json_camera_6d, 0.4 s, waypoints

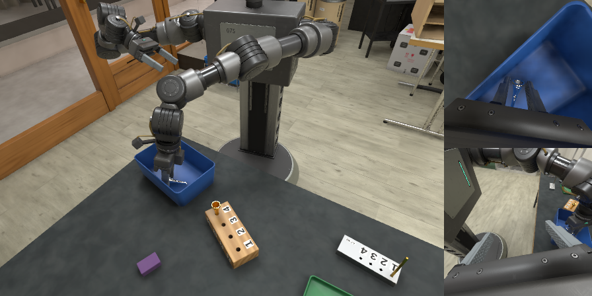R -191 -292 948, 83 56 4, -26 45 -85, 110. L -167 95 844, -12 79 60, 15 -58 80, 33. Camera 1434, -5 -73 -68
{"right": {"position": [-0.191, -0.292, 0.948], "rotation": [0.492, -0.695, -0.524, -0.263, 0.455, -0.851], "gripper": 0.110}, "left": {"position": [-0.167, 0.095, 0.844], "rotation": [-0.981, -0.184, 0.052, 0.151, -0.581, 0.800], "gripper": 0.033}}

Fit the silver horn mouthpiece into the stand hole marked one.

{"right": {"position": [-0.191, -0.292, 0.948], "rotation": [0.492, -0.695, -0.524, -0.263, 0.455, -0.851], "gripper": 0.110}, "left": {"position": [-0.167, 0.095, 0.844], "rotation": [-0.981, -0.186, 0.051, 0.151, -0.580, 0.800], "gripper": 0.000}}
